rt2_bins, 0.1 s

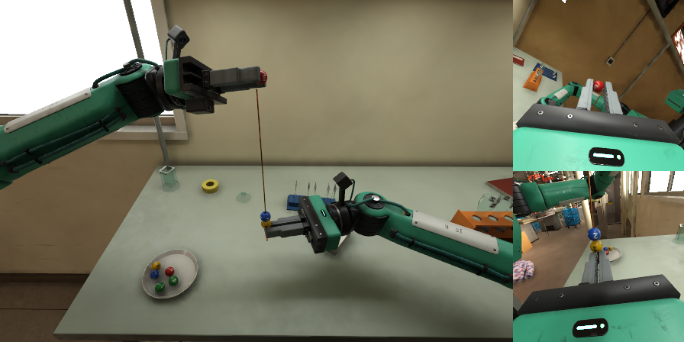R 472 -25 129, -18 98 -4, 98 18 4, 4. L 517 6 408, -27 -95 18, -82 32 47, 19. Base. Head 1 35. Camera 144 0 500, 82 1 -57, 1 -100 0

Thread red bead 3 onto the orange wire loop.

0 128 128 128 128 128 128 255 126 129 128 127 129 128 218 128 128 128 128 128
